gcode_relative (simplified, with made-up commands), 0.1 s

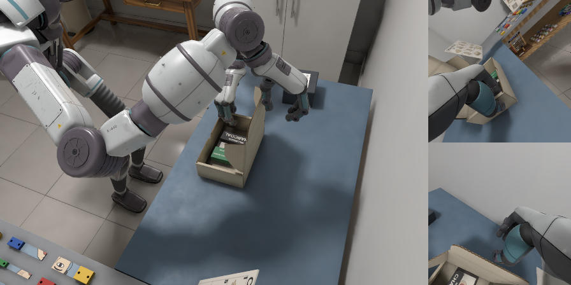R 843 -107 259, -9 0 -100, 100 3 -9, 37, tips 21 30 153, 30 87 154, 6 87 154. L 653 -2 52, 18 -6 -98, -3 100 -7, 3, tips 21 -46 153, 30 -69 154, 5 -69 155. Base. Camera 973 -712 881, -31 55 -78, 91 40 -8

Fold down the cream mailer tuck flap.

T1 G91 G1 X0.0 Y0.0 Z0.0 A0.0 B0.0 C0.0 S37.2
T2 G91 G1 X0.0 Y0.0 Z0.0 A0.0 B0.0 C0.0 S0.0
